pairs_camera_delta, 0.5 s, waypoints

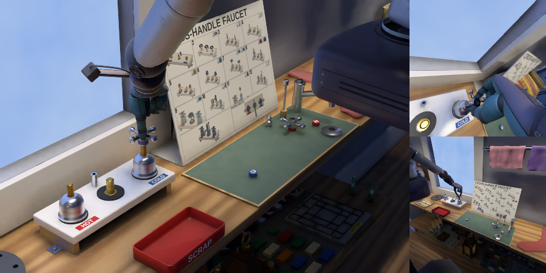R -128 -14 1266, 0 87 49, -12 -49 87, 8, tips 15 30 124, 16 61 125, 7 45 63, -10 43 56, -22 42 50. Base. Camera 734, 1 -88 -47

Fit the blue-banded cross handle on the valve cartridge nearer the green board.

position x=+0 y=+12 z=+6 grip=-8 thumb thumb_x=+2 thumb_y=+17 thumb_z=-5 index index_x=+3 index_y=-17 index_z=-6 middle middle_x=+0 middle_y=-1 middle_z=+1 ring ring_x=+0 ring_y=-1 ring_z=+0 little little_x=+1 little_y=-1 little_z=+1 | base forward=+0 left=+1 turn_left=+0.0
